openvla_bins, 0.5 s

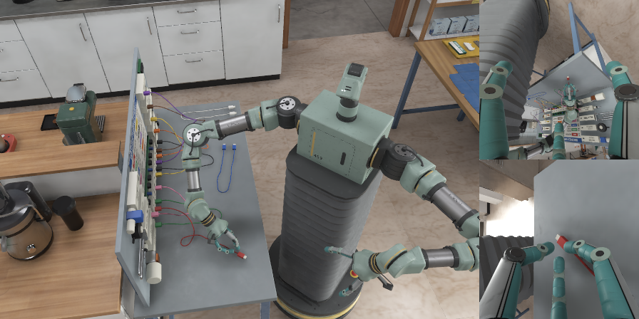R -21 358 1615, 63 73 26, -57 21 79, 18, tips 0 -17 146, 15 8 146, -15 9 147. L 343 354 1288, -38 32 87, -21 88 -42, 142, tips 0 82 147, 71 -41 147, -71 -41 147. Base. Camera 1491, -4 -67 -74

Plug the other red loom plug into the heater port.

145 146 137 129 128 131 59 128 122 128 133 131 128 123 131 128 128 128 128 128 128 128 255 128 128 128 128 128 128 128 128 128 128 128 128
